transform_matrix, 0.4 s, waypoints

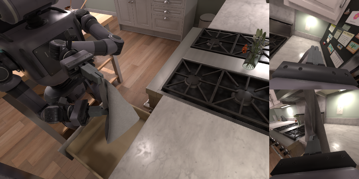R 506 -120 1065, 81 59 -5, 59 -80 10, 2. L 526 -103 1238, 98 -11 -14, -9 -99 14, 2. Camera 833 -293 1537, -45 50 -74, 83 55 -13
right matrix: -0.016 0.589 0.808 0.506 0.107 -0.803 0.587 -0.120 0.994 0.095 -0.050 1.065; gripper: 0.002
left matrix: 0.153 -0.089 0.984 0.526 0.128 -0.986 -0.109 -0.103 0.980 0.143 -0.140 1.238; gripper: 0.002

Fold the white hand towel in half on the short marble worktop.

right matrix: -0.006 0.591 0.807 0.507 0.118 -0.801 0.588 -0.120 0.993 0.098 -0.065 1.061; gripper: 0.000
left matrix: 0.148 -0.090 0.985 0.526 0.132 -0.985 -0.110 -0.103 0.980 0.146 -0.134 1.239; gripper: 0.000
